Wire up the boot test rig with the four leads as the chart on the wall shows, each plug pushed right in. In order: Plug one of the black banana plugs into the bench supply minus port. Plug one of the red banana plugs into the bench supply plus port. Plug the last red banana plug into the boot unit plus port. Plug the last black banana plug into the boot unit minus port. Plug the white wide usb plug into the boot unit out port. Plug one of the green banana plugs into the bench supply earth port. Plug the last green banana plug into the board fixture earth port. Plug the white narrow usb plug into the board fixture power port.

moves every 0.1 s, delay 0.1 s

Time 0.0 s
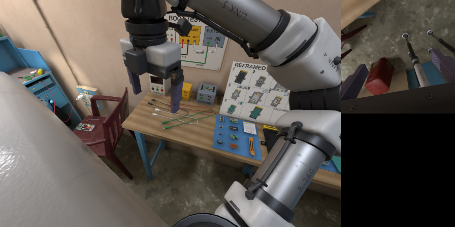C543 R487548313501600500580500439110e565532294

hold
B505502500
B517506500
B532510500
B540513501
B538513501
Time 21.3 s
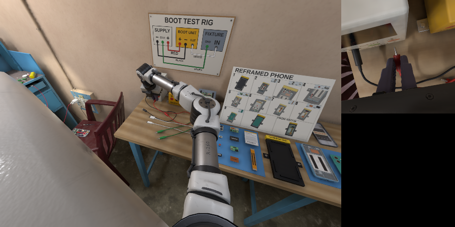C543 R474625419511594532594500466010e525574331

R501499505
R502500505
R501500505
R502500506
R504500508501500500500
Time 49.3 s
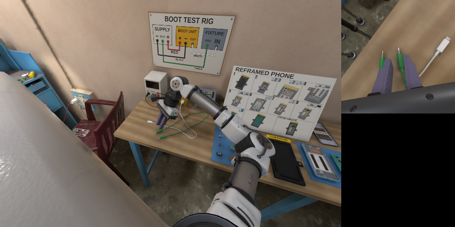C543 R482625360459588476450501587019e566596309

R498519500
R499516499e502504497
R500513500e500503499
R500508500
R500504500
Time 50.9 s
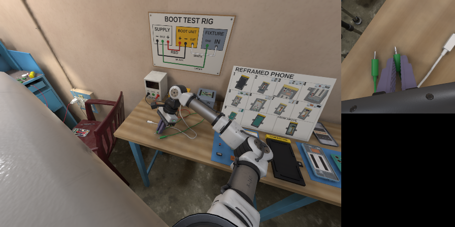C543 R482633360459588477451500587010e566600308

R496477508499507496500
R493467516499514493500
R490465522498522490500e488463517
R489470527498530488500e484461518
R488478530499535487500e480464518
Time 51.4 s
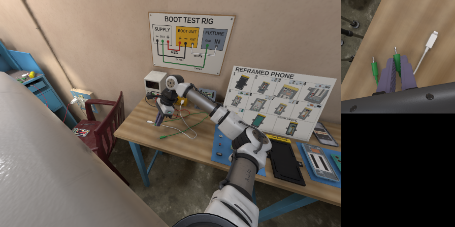C543 R478620367465592484474507596010e561586315

R487486531500537487500e479469516
R488490531501539488500e477472515
R488492531502540489500e479474511
R488494530504540491500e476478512
R488497530505539493500e476483511
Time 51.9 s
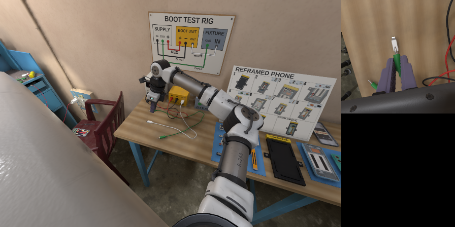C543 R472614383481598503541506591010e549572322

R488500530506539494500e475486510
R489502530508540496500e476489509
R488503529509540497500e475490508
R489506529510539499500e473494509
R489508529511539501500e474498508
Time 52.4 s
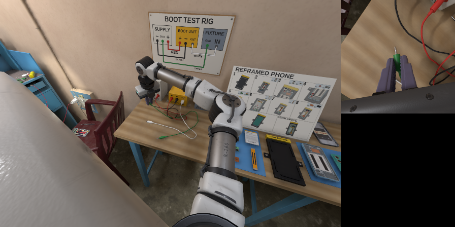C543 R466614398497597523590492543010e536566327

R489510531513538502500e472501508
R490510532514537503500e470504508
R494512533514533504500e472506507
R499515533513528505500
R503514528509519504500
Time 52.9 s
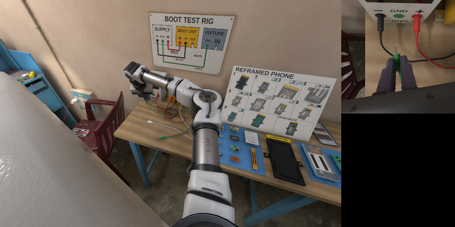C543 R462619414513591540598495480010e522569331

R505512520505510502500
R504507511
R502504504501501500500
hold
hold
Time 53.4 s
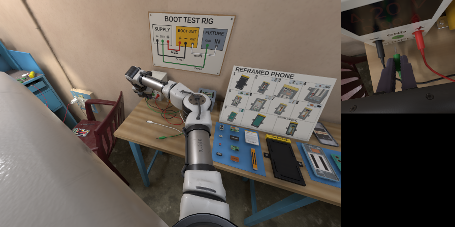C543 R463624421516588545594500466010e519572332

R504500500
R507500501
R507500503
R505500504
R503500504
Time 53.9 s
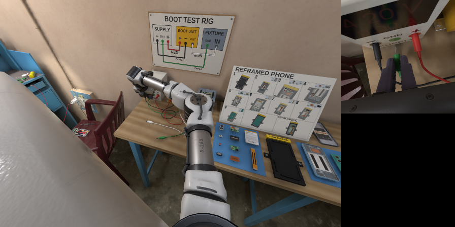C543 R465624422516588544594500467010e520572332

R502500504
R502499505
R502499505
R502500506501500500500
R503500507
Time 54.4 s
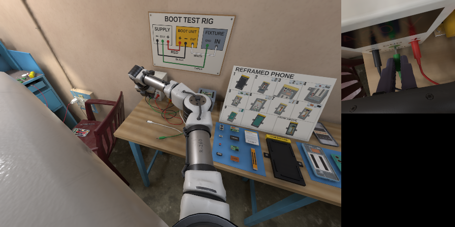C543 R467623424516588544594500466010e519572332

R506500509501500500500
R507500510502501499500
R507500510
R509500512
hold
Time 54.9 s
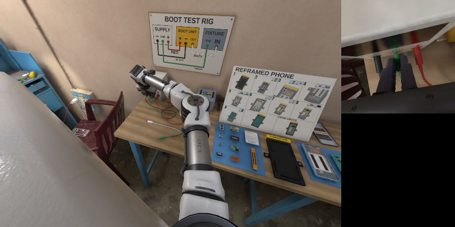C543 R468624428516588545594500467010e517573332

R507499508503501499500
hold
hold
R504500504501500500500
R501500501500500500510e500497500
